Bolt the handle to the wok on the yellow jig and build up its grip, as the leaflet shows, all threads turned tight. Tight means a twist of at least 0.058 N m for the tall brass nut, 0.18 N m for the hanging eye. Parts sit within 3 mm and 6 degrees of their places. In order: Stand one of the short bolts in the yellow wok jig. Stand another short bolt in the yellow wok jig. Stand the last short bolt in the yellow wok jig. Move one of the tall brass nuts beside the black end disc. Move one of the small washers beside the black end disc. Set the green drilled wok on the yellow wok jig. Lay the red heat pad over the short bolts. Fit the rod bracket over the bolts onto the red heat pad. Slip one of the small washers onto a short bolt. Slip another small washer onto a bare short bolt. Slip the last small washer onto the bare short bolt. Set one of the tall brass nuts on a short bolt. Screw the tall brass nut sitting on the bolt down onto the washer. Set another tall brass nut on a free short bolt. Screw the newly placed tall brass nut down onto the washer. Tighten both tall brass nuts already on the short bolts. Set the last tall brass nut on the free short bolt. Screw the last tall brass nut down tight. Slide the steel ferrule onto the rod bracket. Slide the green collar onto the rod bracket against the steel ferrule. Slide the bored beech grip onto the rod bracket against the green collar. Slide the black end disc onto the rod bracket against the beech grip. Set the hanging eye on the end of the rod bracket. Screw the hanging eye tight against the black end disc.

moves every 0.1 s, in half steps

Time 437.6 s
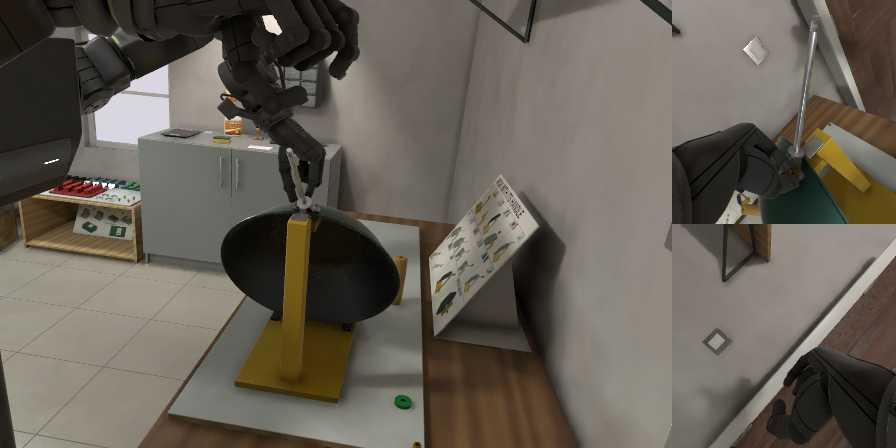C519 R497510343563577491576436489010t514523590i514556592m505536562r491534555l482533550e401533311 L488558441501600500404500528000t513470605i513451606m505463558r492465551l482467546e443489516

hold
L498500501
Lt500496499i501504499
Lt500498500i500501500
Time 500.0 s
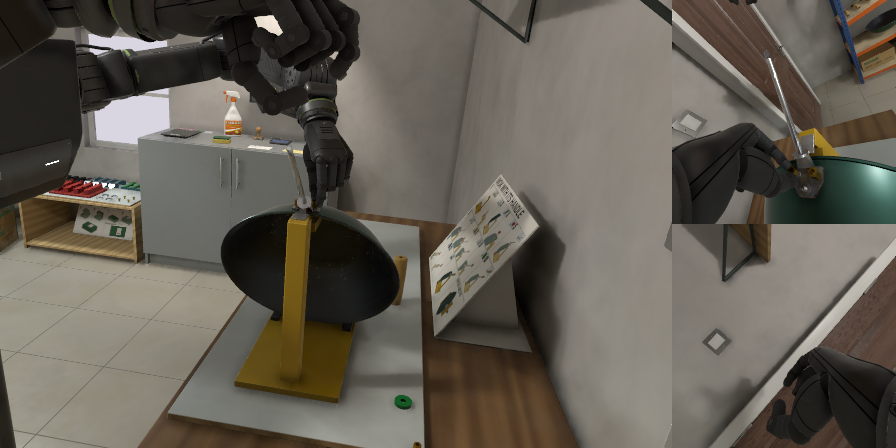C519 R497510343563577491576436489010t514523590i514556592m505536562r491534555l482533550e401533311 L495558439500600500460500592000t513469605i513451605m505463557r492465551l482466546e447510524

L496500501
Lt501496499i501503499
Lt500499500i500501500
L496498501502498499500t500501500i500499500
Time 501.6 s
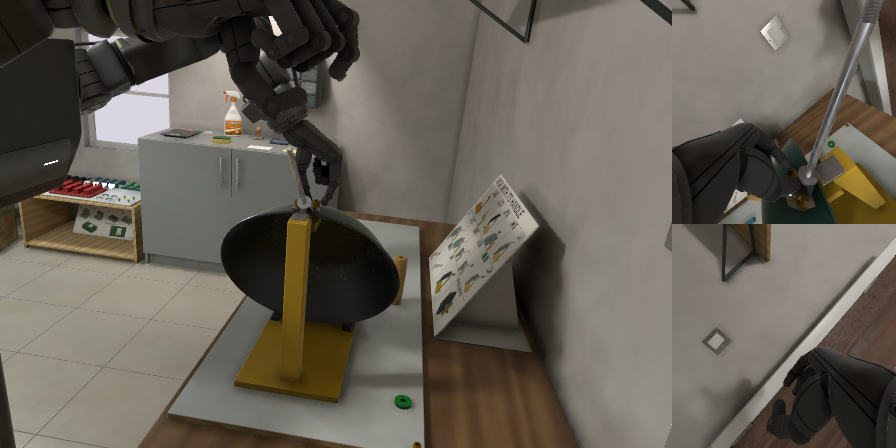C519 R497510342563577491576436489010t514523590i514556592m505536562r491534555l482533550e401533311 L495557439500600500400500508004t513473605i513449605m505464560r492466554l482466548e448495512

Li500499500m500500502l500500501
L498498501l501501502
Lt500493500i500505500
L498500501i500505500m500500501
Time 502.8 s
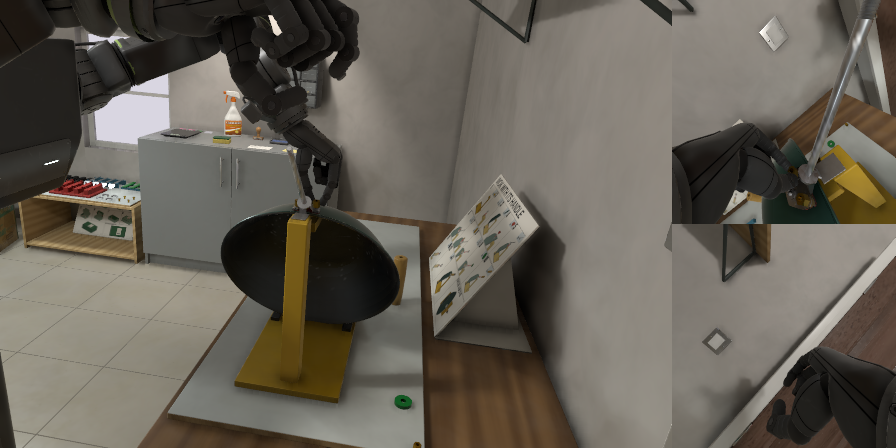C519 R497510343563577491576436489010t514523590i514556592m505536562r491534555l482533550e401533311 L495558439500600500401500512000t512469604i513451606m505463558r492466552l482467547e448495512

L498500501500570500500r500499499l500499499e487520545
L497500502498586501500
L497500502498590501500
L498498501497592499500
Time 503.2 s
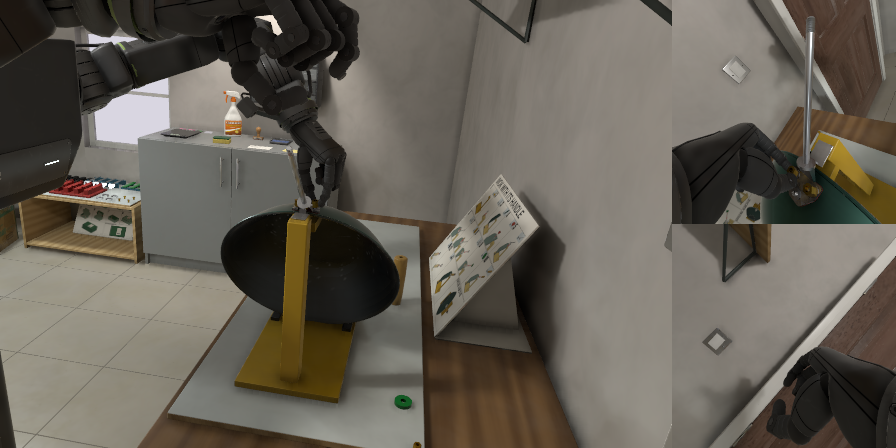C519 R497510343563577491576436489010t514523590i514556592m505536562r491534555l482533550e401533311 L495558439499600501418499557000t512469604i513451606m505463558r492465551l482466546e446499520

L498498501499592498500
L497498499499592498500
L497498499499576498500e511538505
L497498499499548498500
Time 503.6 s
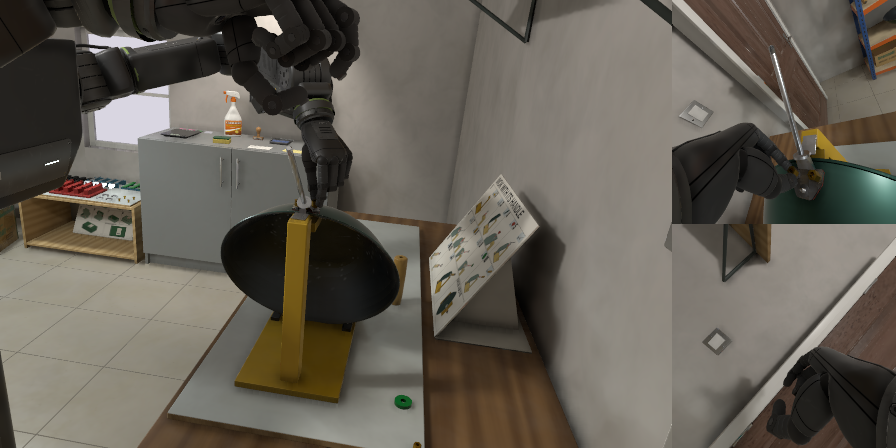C519 R497510343563577491576436489010t514523590i514556592m505536562r491534555l482533550e401533311 L495558439500600500451499587000t512469604i513451606m505463558r492465551l482466546e446507524

hold
L496500501
L496500501500502500500
hold
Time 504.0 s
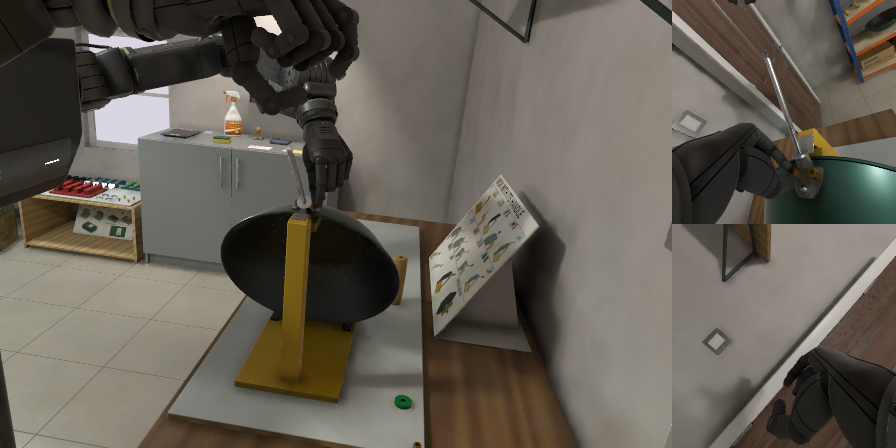C519 R497510343563577491576436489010t514523590i514556592m505536562r491534555l482533550e401533311 L495558439500600500460500592000t512469604i513451606m505463558r492465551l482466546e447508524

Lt502496499m500500499
Lt502497500i501504499
L496498501500498500500t500499500i500501500m500499500
L494498502t499500500i500499500m500500501
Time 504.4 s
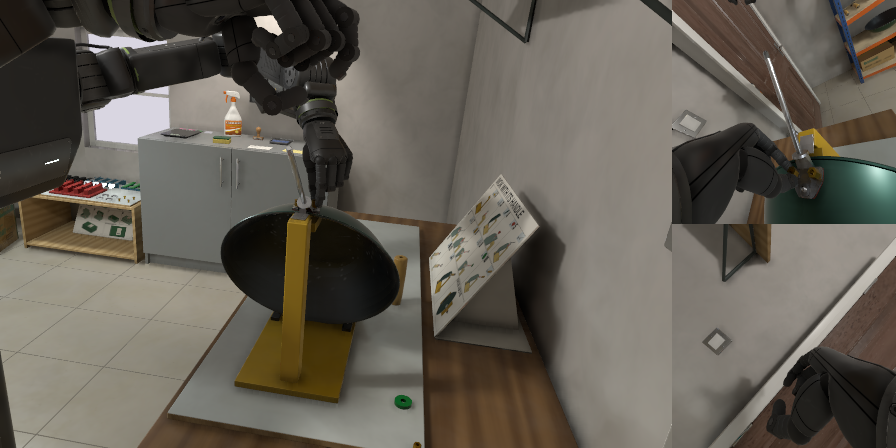C519 R497510343563577491576436489010t514523590i514556592m505536562r491534555l482533550e401533311 L495558439500600500459500591000t512470605i513450606m505463557r492465551l482466546e447508524

L494498502500496500500t500501500i500499500
L495498503500490500500t501502500i500498500
L497498502500462500500t501503500i500498500
L497498502500434500500
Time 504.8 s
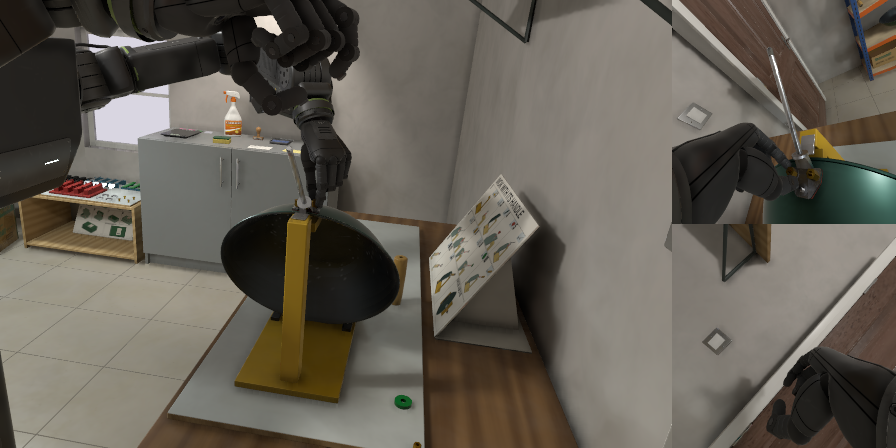C519 R497510343563577491576436489010t514523590i514556592m505536562r491534555l482533550e401533311 L494558439500600500453500588003t512471605i513448606m505463558r492465551l482466546e446507524

L497498499500414500500i500499499
L497496499499410498500e497448471
L500496500499434498500
L500496500499464498500m500500501r500500502l500500501
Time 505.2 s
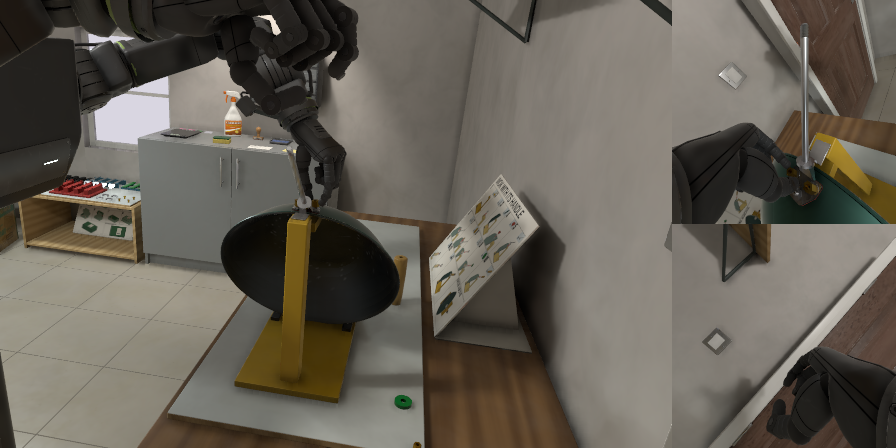C519 R497510343563577491576436489010t514523590i514556592m505536562r491534555l482533550e401533311 L494557439500600500416500555005t512473605i513447605m505463558r492465551l482466546e445499521

Lm500500502
Li500501500l500500501
Lm500500502r500500502l500500501
Lm500500502l500500501
L497500502t500494500i500504500m500500502r500501502l501501503
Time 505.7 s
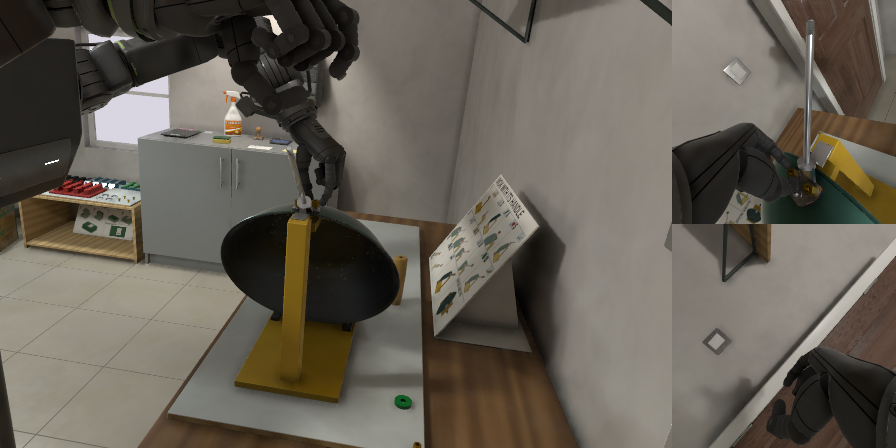C519 R497510343563577491576436489010t514523590i514556592m505536562r491534555l482533550e401533311 L495557439500600500415500552004t512473605i513448605m505463561r492465554l482466547e445498520

hold
Lt500494499i500504500
Lt501497499i500502499
L497500502t501495498i501505498m500500498r500500498l500500499
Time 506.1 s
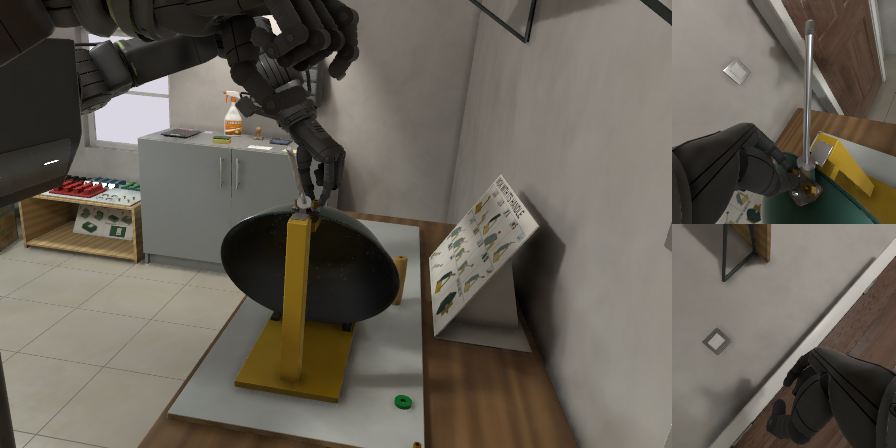C519 R497510343563577491576436489010t514523590i514556592m505536562r491534555l482533550e401533311 L494558439500600500415500552000t512469605i513450606m506463562r492466555l483467550e445498520

Lm500500497l500500498
Lt501494499i501506499r500500497
Lm500500497l500500498
L498500501500512500500
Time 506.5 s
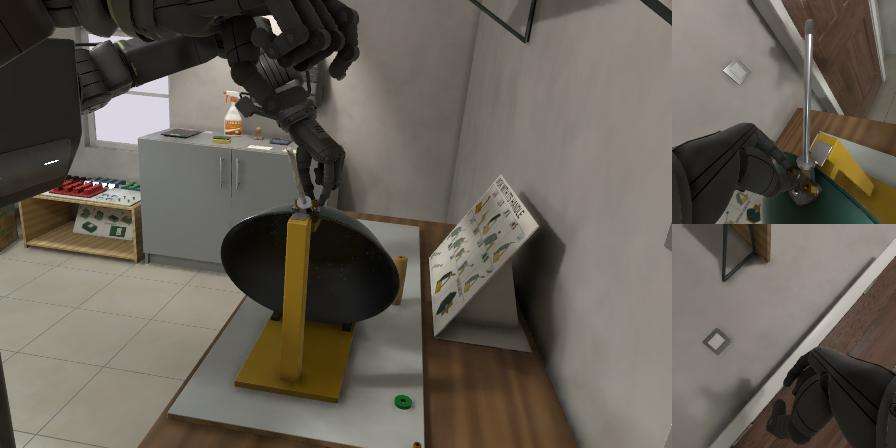C519 R497510343563577491576436489010t514523590i514556592m505536562r491534555l482533550e401533311 L494558439500600500415500552000t512469605i513450606m506463559r492466553l482467548e445498520

L498500501500534500500
L498502501500552500500r500499499l500499499
L498502501500564500500
L498500501499568498500
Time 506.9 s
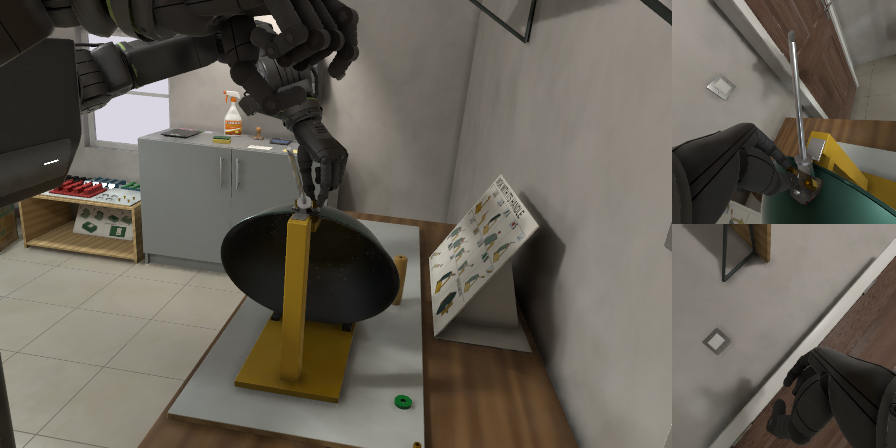C519 R497510343563577491576436489010t514523590i514556592m505536562r491534555l482533550e401533311 L494558439500600501430500572000t513469605i513450606m506463558r492466552l482466547e445501523

L498500501499570498500
L498500501497558499500e508532504
L497500502498536501500
hold
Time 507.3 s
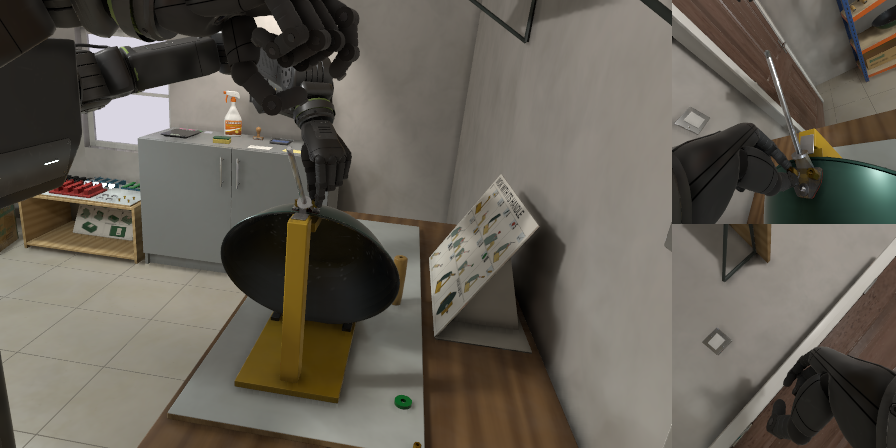C519 R497510343563577491576436489010t514523590i514556592m505536562r491534555l482533550e401533311 L494558439500600500458500591000t513469605i513450606m506463558r492465551l482466546e446506524

Lt499495498i501506498
hold
hold
Lt500496499i501504499
